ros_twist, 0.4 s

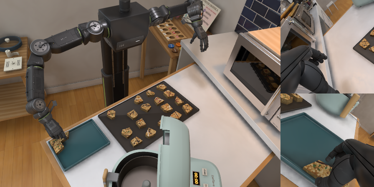R 422 -573 41, -3 20 -98, 99 17 1, 26, tips 12 13 105, 12 66 105, 5 36 62, -8 34 53, -17 32 48. L 401 298 297, 0 -1 -100, -100 0 0, 81, tips 13 10 103, 18 -89 104, 3 -90 105, -11 -90 102, -24 -88 86. Base. Camera 1141 -608 991, -58 40 -71, 53 85 5

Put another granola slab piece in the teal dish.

right_twist: {linear: {x: 0.068, y: 0.147, z: 0.043}, angular: {x: -0.11, y: -0.03, z: 0.35}}
right_gripper: {position: 0.026}
right_thumb: {thumb_x: 0.000, thumb_y: 0.000, thumb_z: 0.000}
right_index: {index_x: 0.000, index_y: 0.000, index_z: 0.000}
right_middle: {middle_x: 0.000, middle_y: 0.000, middle_z: 0.000}
right_ring: {ring_x: 0.000, ring_y: -0.001, ring_z: 0.005}
right_little: {little_x: -0.001, little_y: 0.002, little_z: 0.002}
left_twist: {linear: {x: 0.000, y: 0.000, z: 0.000}, angular: {x: 0.00, y: 0.00, z: 0.00}}
left_gripper: {position: 0.081}
left_thumb: {thumb_x: 0.000, thumb_y: 0.000, thumb_z: 0.000}
left_index: {index_x: 0.000, index_y: 0.000, index_z: 0.000}
left_middle: {middle_x: 0.000, middle_y: 0.000, middle_z: 0.000}
left_ring: {ring_x: 0.000, ring_y: 0.000, ring_z: 0.000}
left_little: {little_x: 0.000, little_y: 0.000, little_z: 0.000}
cmd_vel: {linear: {x: 0.000, y: 0.000}, angular: {z: 0.000}}
